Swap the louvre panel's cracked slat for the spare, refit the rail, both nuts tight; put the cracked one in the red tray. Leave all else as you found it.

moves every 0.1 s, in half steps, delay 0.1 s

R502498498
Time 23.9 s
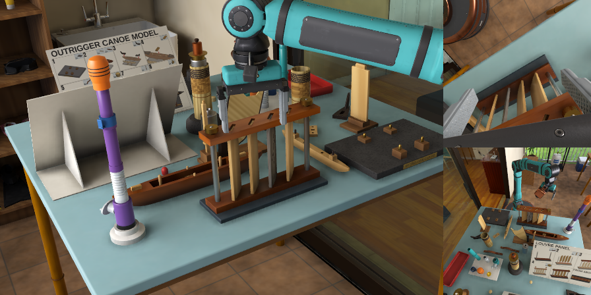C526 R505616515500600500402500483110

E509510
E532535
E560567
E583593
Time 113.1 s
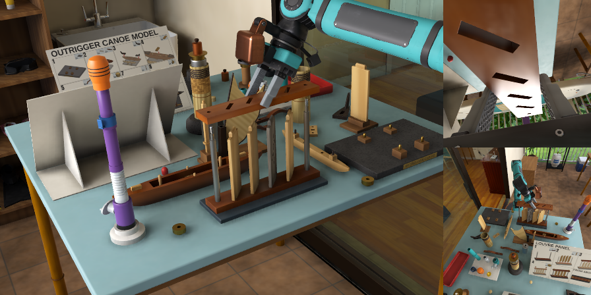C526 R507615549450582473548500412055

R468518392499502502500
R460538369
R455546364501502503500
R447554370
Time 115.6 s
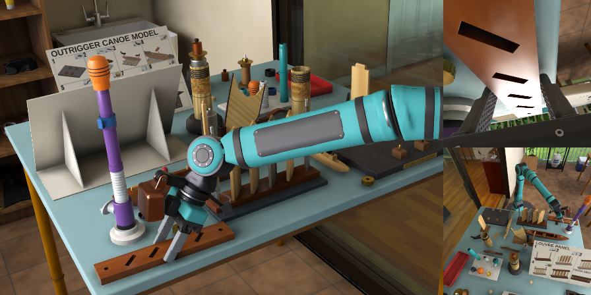C526 R452676495448582475543500410059

hold
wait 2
R503472499
R508444502500502500500
R528416511501506503500
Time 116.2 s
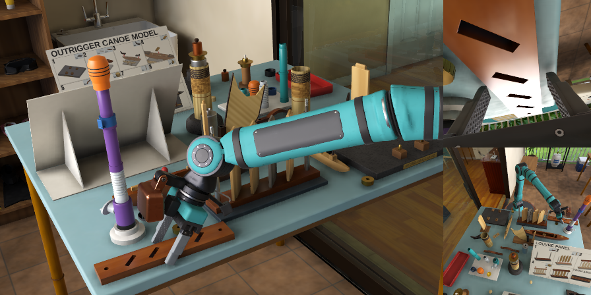C526 R452674495448582475543500410074

R555406524501512503503
R583406539501520503500
R603412548501526503500
R613418552501528503500
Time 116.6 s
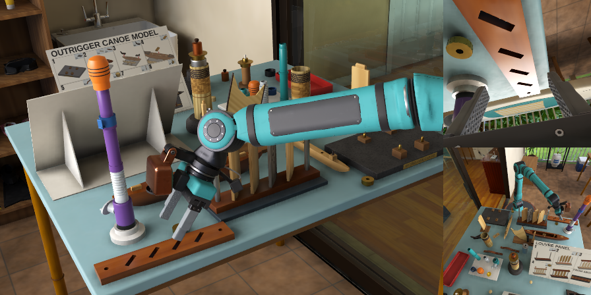C526 R462659500446581480536501407077

R615422554501528503500
R615422554501528503500
R616422555501528504503
R617422554501528504500
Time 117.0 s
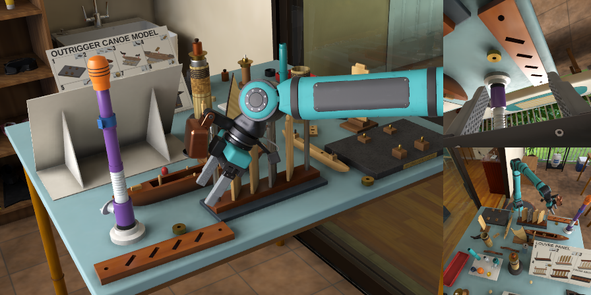C526 R479647508442580488522501402077

R616424555502528502500
R615424560502530502500
R610426568502530502500
R600432587502532504500
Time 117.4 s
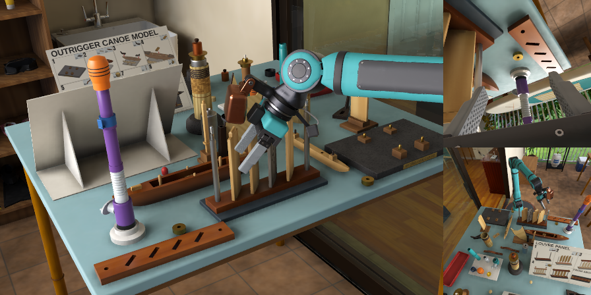C526 R501632519438579500502502400080

R588442604502532504500
R568456621500532504500
R549470628498530502500
R529482615498524502500
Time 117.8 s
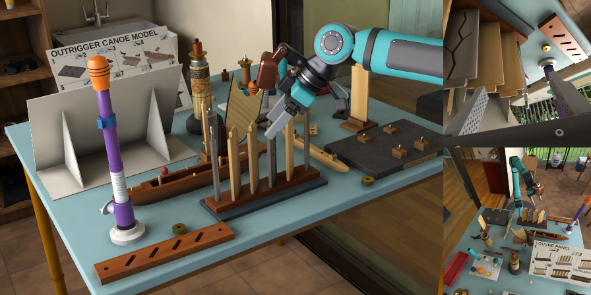C526 R515623535437577510486502401080

R514490593500518502500
R505496560500512502500
R502498532
R502498514
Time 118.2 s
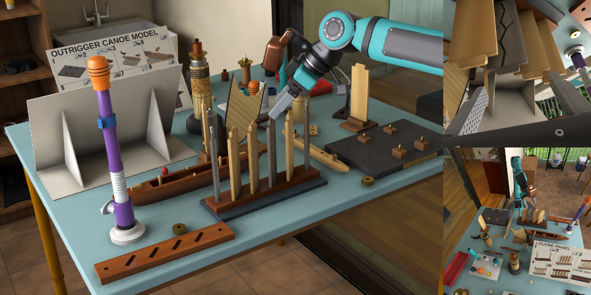C526 R518621553438576517473500404080

hold
hold
hold
hold
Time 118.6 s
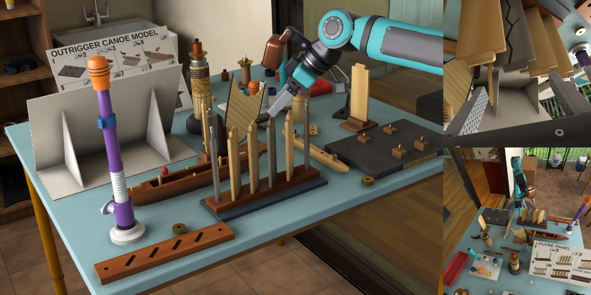C526 R518621554438576518473500404080

R494516500
R484534502
R478550504
R481552505
R488548501
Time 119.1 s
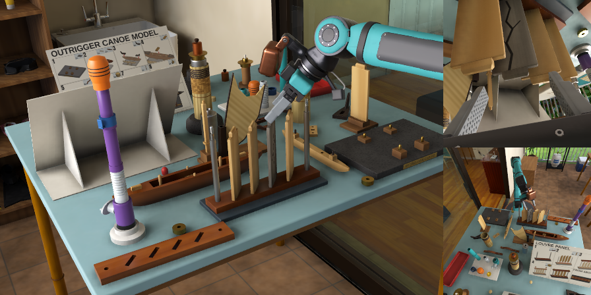C526 R516627555438576518473500404080

R496540499
R499526498
R501516498
hold
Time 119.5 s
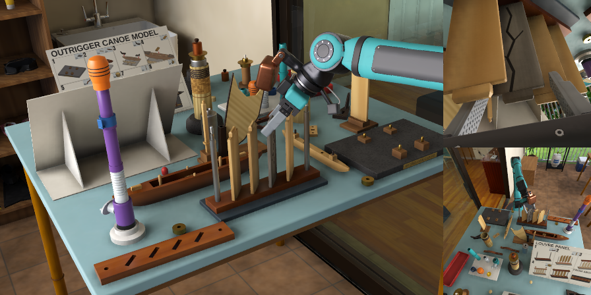C526 R514634555438576518473500404080

hold
hold
R501498498500500500460
R502498499500500500460
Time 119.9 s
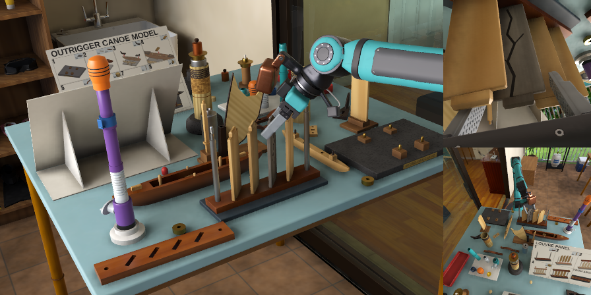C526 R514635555438576518473500404077

R502496499500500500460
R502496499500500500490
R501496498500500500490
R501498498500500500490
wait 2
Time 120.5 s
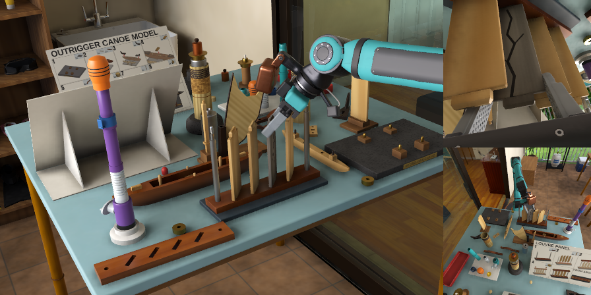C526 R514635556438576517473500404065

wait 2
R501484498500500500507
R501470498
R501460498
R503458497
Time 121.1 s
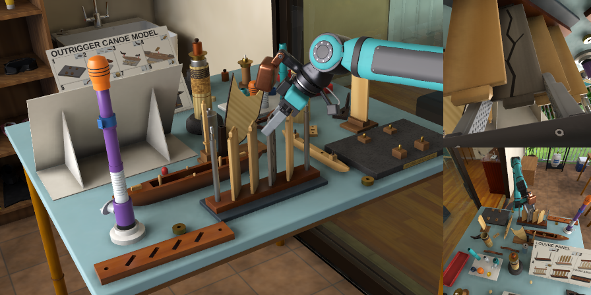C526 R514633555438576517473500404065

R502456493
R498456484
R489468453
R480482421
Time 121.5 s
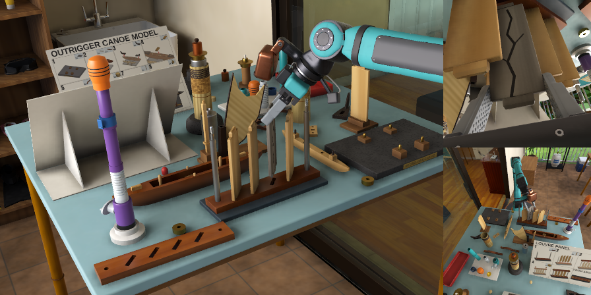C526 R514626555438577517473500404065

R474492395
R478498392501496502500
R499506411500478508500
R528512436500460516500
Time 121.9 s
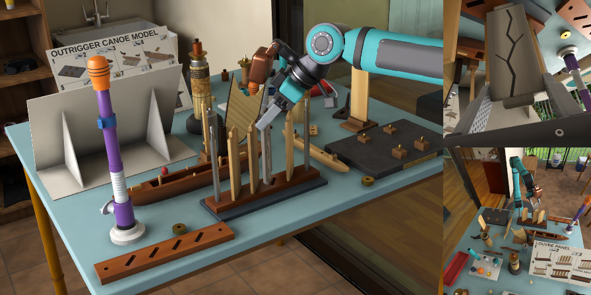C526 R509625537438576517474500403065

R554516470499444521500
R571518498498438525500
R580520517496434526500
R586518523496432528500
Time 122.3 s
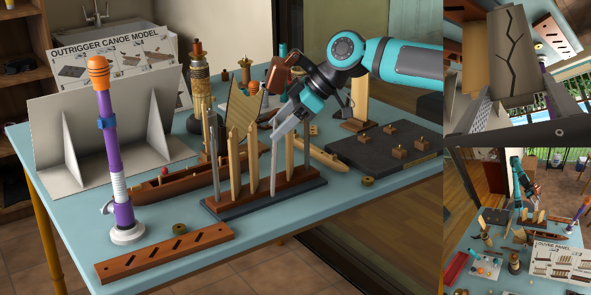C526 R517627532428569499501499400065

R586516523495434528500
R575512520495442523500
R558510515495456517500
R536504508496472509500
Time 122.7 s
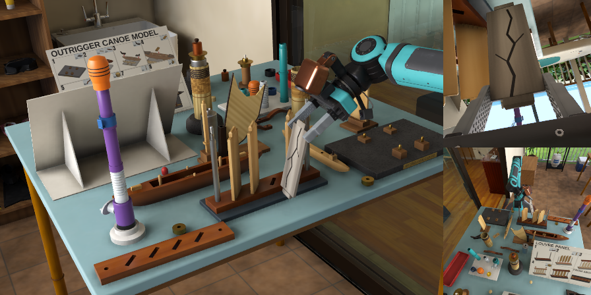C526 R531631536424557468539500408065

R521502503497484505500
hold
hold
hold
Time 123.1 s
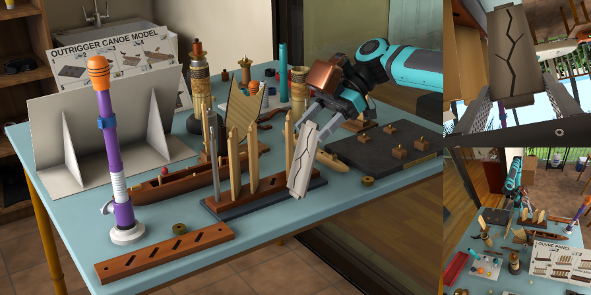C526 R535632537427553458550500413065

hold
R501518498
R500536500
R500546500
R503540502
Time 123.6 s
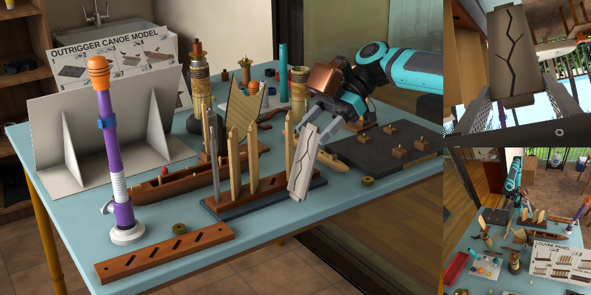C526 R535634537427553457550500414065

R520534509503500495500
R537530519506500490500
R555536530510500483500
R563546535512500479507
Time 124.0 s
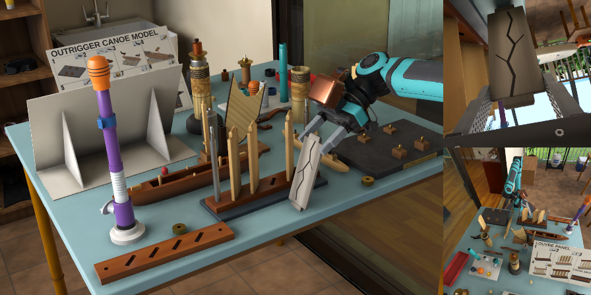C526 R539642540428555458550500414066

R565556536514500476500
R561562534514500476500
R556568531514500476500
R553572528514500476500
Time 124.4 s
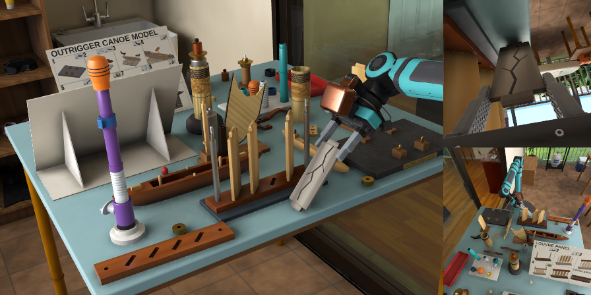C526 R550651546436567463550500414066

R546578524514500476500
R541578521514500476500
R530572515513500478500
R522560510511500481500
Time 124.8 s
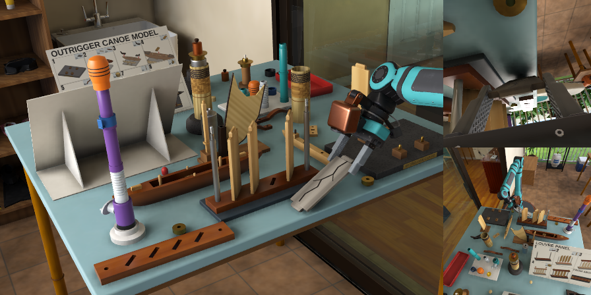C526 R558665550445578468550500414066

R515550506509500484500
R511542504507500488500
R508532502505500491500
R504522500504500493500
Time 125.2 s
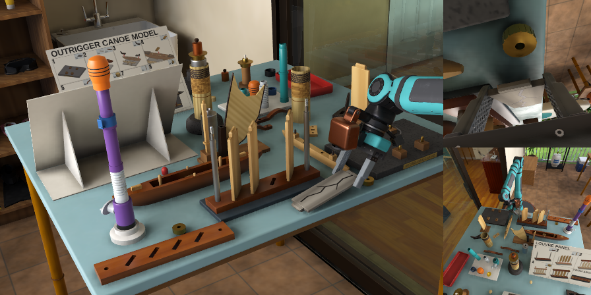C526 R560673552452583472550500414066

hold
hold
R501498498503500499500
hold
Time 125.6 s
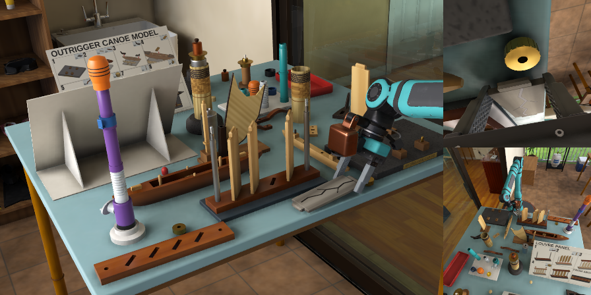C526 R561676552454585473550500414065

hold
R501498498500500500510
R500498500500500500508
hold
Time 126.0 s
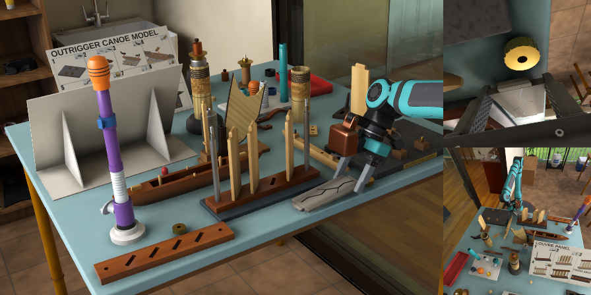C526 R561676552454585474550500414075

hold
hold
hold
R501474498
R503448499500502500503
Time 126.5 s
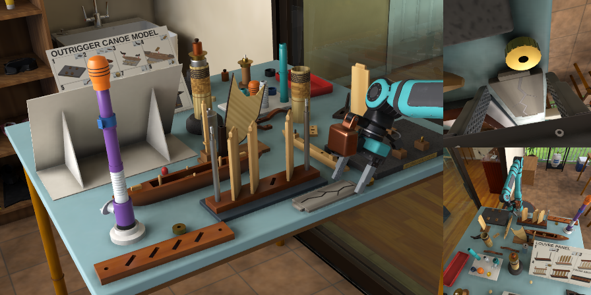C526 R560675552454585474550500414073

R506426506502510501500
R515422518502524501504
R528432543505550503500
R544444567506576505504
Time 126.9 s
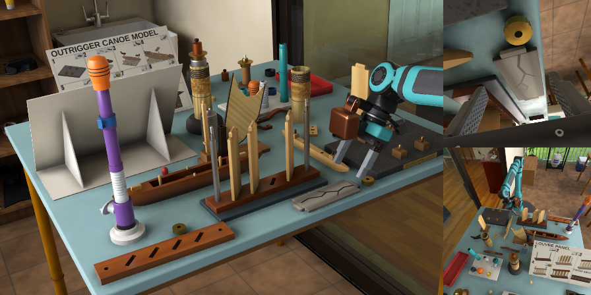C526 R562664554452585478542501409080

R552452584508594506500
R551454593509602507500
R542452600509604505500
R533452605508602506500
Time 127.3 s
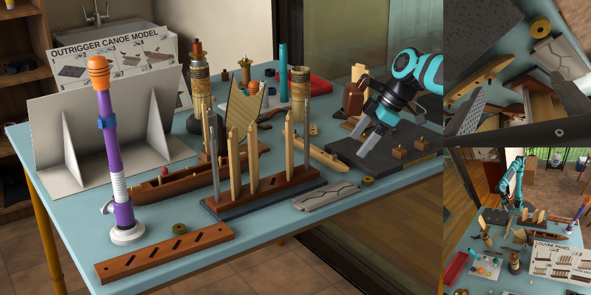C526 R571655571447583515481505402084

R522452606509600504500
R516452605508596504500
R511452601509594504500
R511452599508592504500
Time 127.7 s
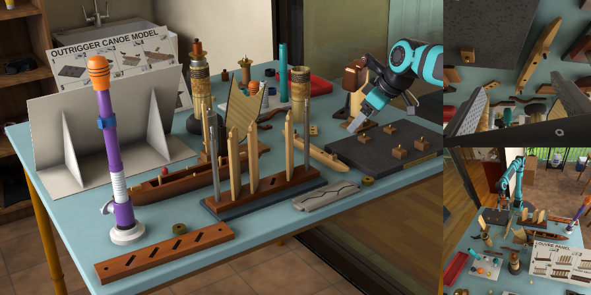C526 R574648587460582541435507424084

R512454595508590503500
R514452594508590503500
R514452593508592502500
R516450595507596503500
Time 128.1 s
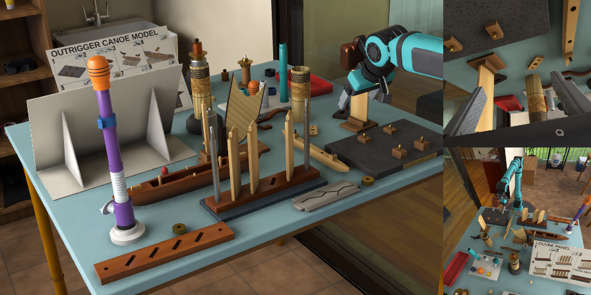C526 R576640604486580559405507469084

R517450597508600502500
R518450598508602503500
R517448597508604502500
R516448595509604502500
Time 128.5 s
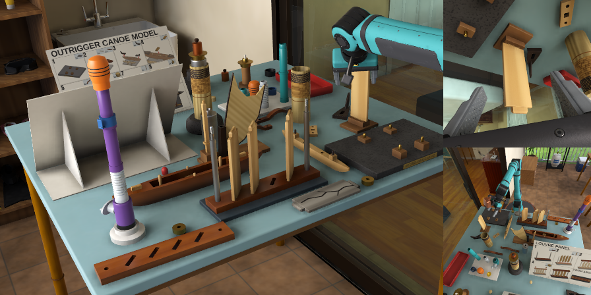C526 R580631623525578558406504535084

R514450589507600502500
R513458575505588502500
R510466558506570501500
R507478535503546500500
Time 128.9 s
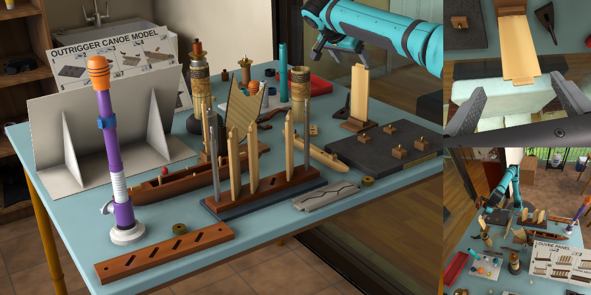C526 R581623637550577540438500578084

R505486519501526498500
hold
hold
hold
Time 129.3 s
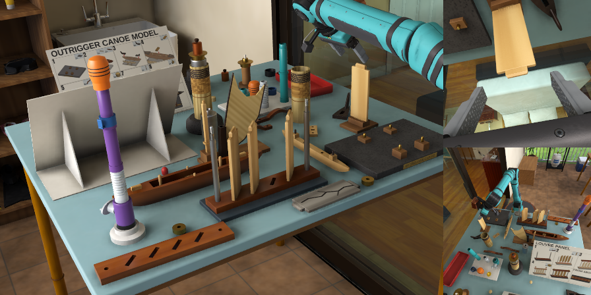C526 R582622640554577534447500585084

hold
R515514507500498500500
R529530514
R541544521500496500500
R542550520500496500500
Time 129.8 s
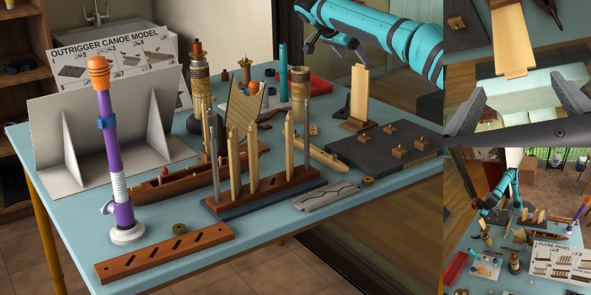C526 R584625641554577534446500584084

R531548515
R519542508
R509530501
R504518498
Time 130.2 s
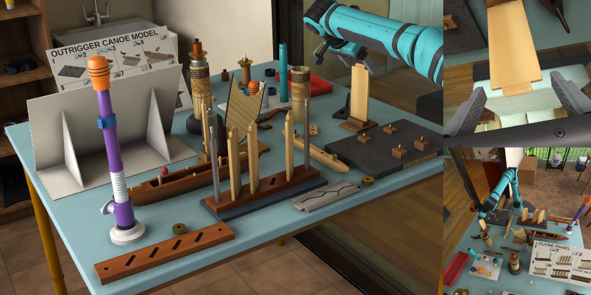C526 R589633644554577535445500584084

hold
hold
R503498499
R503498499502500501460
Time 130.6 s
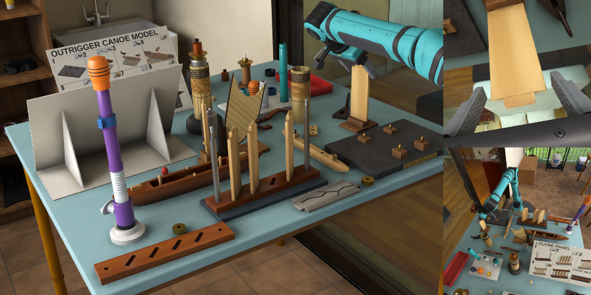C526 R589635644554576535445500584084

R503498499502500501460
R501498498500500500460
R501498498500500500490
R501498498500500500490
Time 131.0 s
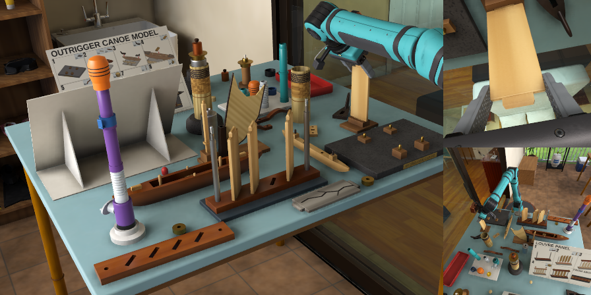C526 R589636644554576536445500584065

R501498498500500500490
hold
hold
hold
hold
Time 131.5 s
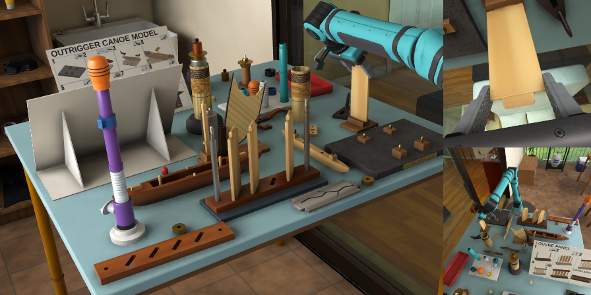C526 R589636644554576535445500584065

hold
hold
R504496498
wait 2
R504484498
R502470497
R502458497
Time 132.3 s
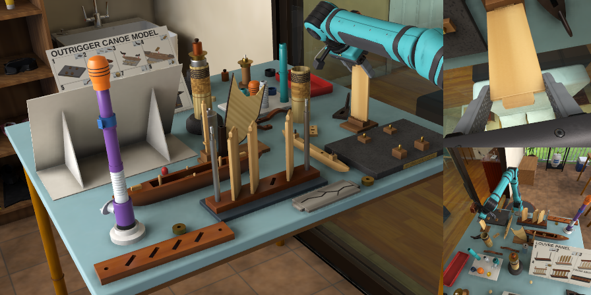C526 R590635644554576535445500584065

R501456496500498500500
R493454493502490501500
R481454482501478503500
R457460463501454506500
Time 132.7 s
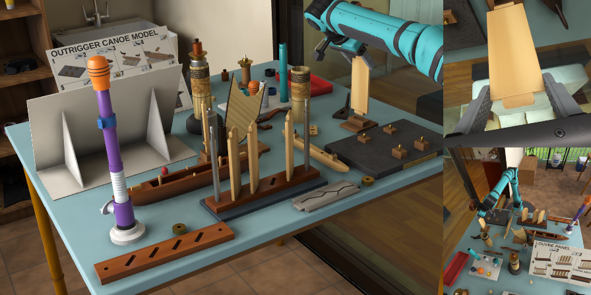C526 R589627644553577537442500582065

R435468447502432507500
R418474433505416510500
R410476428504410510500
R407480426503410510500
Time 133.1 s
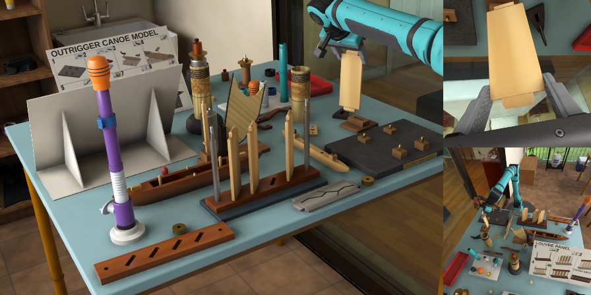C526 R577622635531578555415497553065

R407484423503408510500
R406488420503408508500
R406492417503408505500
R405496413504408504500
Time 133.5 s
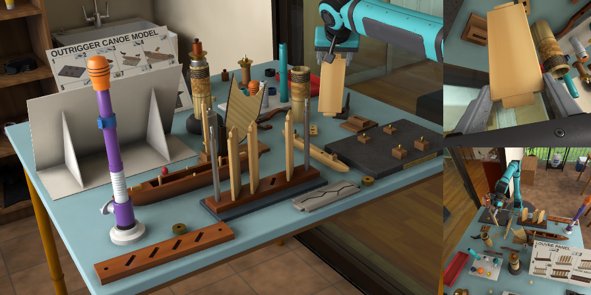C526 R563620623500578563401493508065

R405504412504408502500
R408510410504408501500
R407514409504408499500
R408520406505408498500
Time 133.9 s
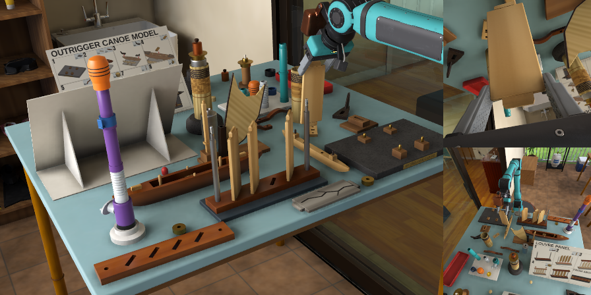C526 R546620609466576555411494455065

R409522403505410496500
R414524399504414496500
R420520397505422496500
R434516397503442498500
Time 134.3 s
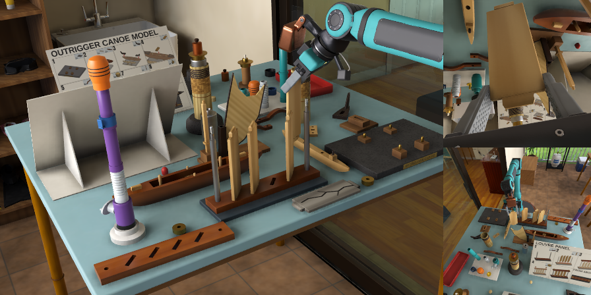C526 R530625593444576534446498416065

R449508400502462499500
R465504402500480500500
R473500404
R476500405
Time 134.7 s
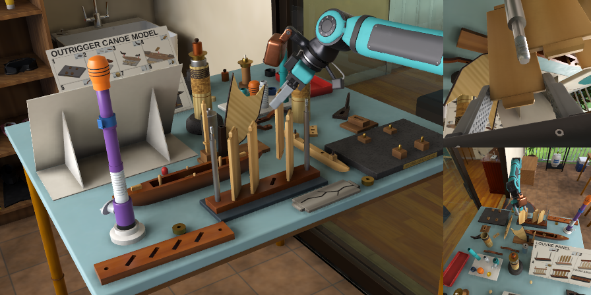C526 R520627576438576519471501404065

R475498407
R479504421
R484512438
R491514463
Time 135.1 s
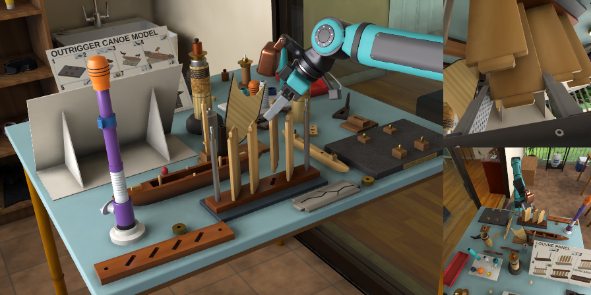C526 R516627560438576518472501404065

R497512482
R502506493
hold
hold
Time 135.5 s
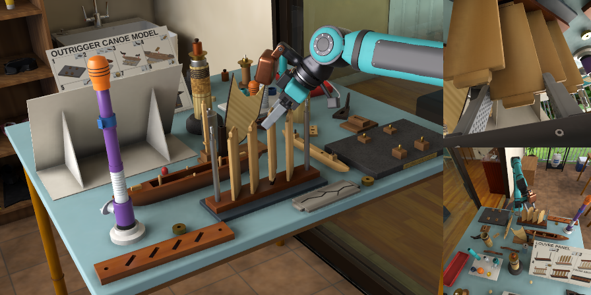C526 R514630555438576518473500404065

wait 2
R502498499
R500500500
R500504500
R501508498
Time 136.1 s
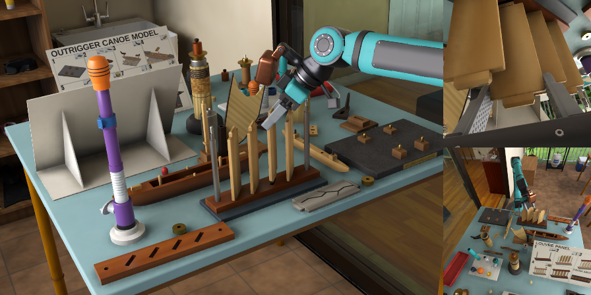C526 R514630556438576518473500404065

R501510498
R501510498
R502512499
R502512499
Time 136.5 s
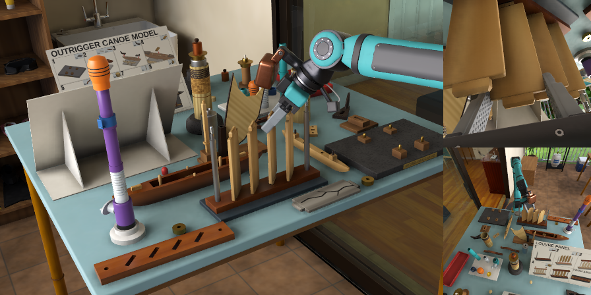C526 R514633556438576518473500404065

R503512497
R503508497
hold
hold
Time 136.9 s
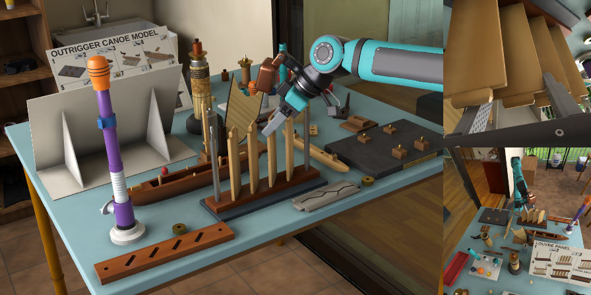C526 R514635555438576518473500404065

hold
R501498498500500500510
R501498498500500500504
hold
hold
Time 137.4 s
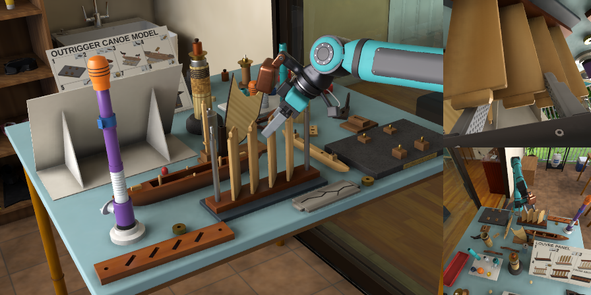C526 R514635555438576518473500404069

hold
hold
hold
hold
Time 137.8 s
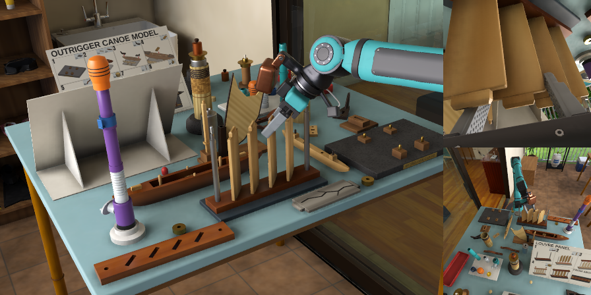C526 R514635555438576518473500404069

hold
R502472499500500500513
R501446498500500500512
R494420487500498500500
R485416469502494499500
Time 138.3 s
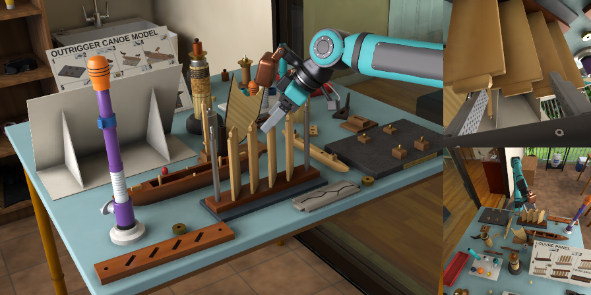C526 R514628555438576518473500404081

R463438436501484498500
R442466402501476498496
R427490380501470496500
R421502373501468496500
